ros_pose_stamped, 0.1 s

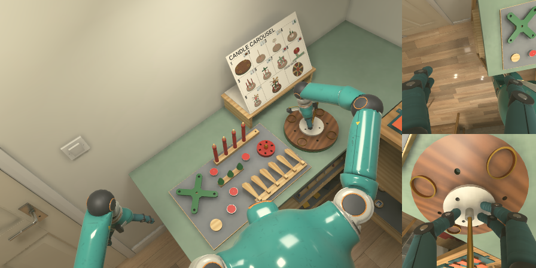R 502 -443 64, -12 -22 -97, 90 -43 -1, 32, tips 0 -24 145, 12 29 147, -12 23 147. L 270 418 314, 1 1 -100, 0 -100 -1, 126, tips 0 75 145, 12 -74 147, -12 -74 147. Base. Camera -161 193 1286, 56 -11 -82, -38 -92 -14
right_pose: {position: {x: 0.5020, y: -0.4432, z: 0.0635}, orientation: {x: 0.837, y: 0.532, z: -0.109, w: 0.064}}
right_gripper: {position: 0.0323}
right_thumb: {thumb_x: 0.0000, thumb_y: -0.0237, thumb_z: 0.1454}
right_index: {index_x: 0.0115, index_y: 0.0286, index_z: 0.1466}
right_middle: {middle_x: -0.0115, middle_y: 0.0228, middle_z: 0.1469}
left_pose: {position: {x: 0.2703, y: 0.4182, z: 0.3140}, orientation: {x: -1.000, y: 0.000, z: -0.003, w: 0.004}}
left_gripper: {position: 0.1261}
left_thumb: {thumb_x: 0.0000, thumb_y: 0.0751, thumb_z: 0.1454}
left_index: {index_x: 0.0115, index_y: -0.0740, index_z: 0.1466}
left_middle: {middle_x: -0.0115, middle_y: -0.0740, middle_z: 0.1466}
base: {forward: 0.0000, left: 0.0000, turn_left: 0.000}

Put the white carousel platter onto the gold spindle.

right_pose: {position: {x: 0.5015, y: -0.4390, z: 0.0892}, orientation: {x: 0.837, y: 0.532, z: -0.109, w: 0.064}}
right_gripper: {position: 0.0303}
right_thumb: {thumb_x: 0.0000, thumb_y: -0.0237, thumb_z: 0.1456}
right_index: {index_x: 0.0115, index_y: 0.0236, index_z: 0.1466}
right_middle: {middle_x: -0.0115, middle_y: 0.0234, middle_z: 0.1472}
left_pose: {position: {x: 0.2701, y: 0.4182, z: 0.3141}, orientation: {x: -1.000, y: 0.000, z: -0.003, w: 0.004}}
base: {forward: 0.0001, left: 0.0001, turn_left: 0.000}
